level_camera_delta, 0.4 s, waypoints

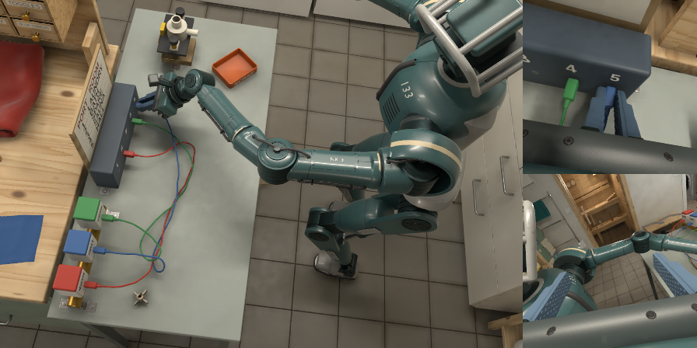R 290 794 839, -17 17 -97, -96 17 20, 110. L -215 1163 740, -75 65 7, 10 1 99, 13. Base. Camera 2098, 9 90 42, 100 -9 0

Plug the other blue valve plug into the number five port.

R501500500 L501500500500501500523 B499500500
